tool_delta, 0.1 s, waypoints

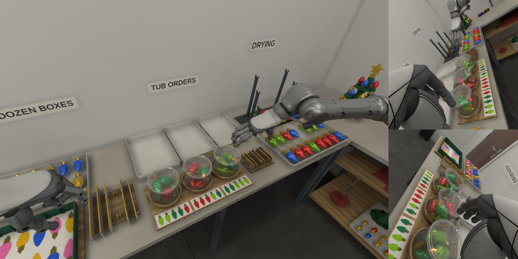R 244 478 527, -5 98 18, -98 -1 -20, 104, tips 7 -25 126, 25 128 125, 6 128 126, -12 128 122. L -258 374 184, 12 98 13, -65 17 -74, 28, tips 14 -21 134, 17 -81 136, 7 -47 80, -11 -44 71. Base. Camera 685, 1 62 78, 100 -2 0

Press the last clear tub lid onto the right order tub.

R517465481500501500499t500500500i500500500m500501500r500500500 L499500500500500501500t499500500m500500499r500500499 B500500500
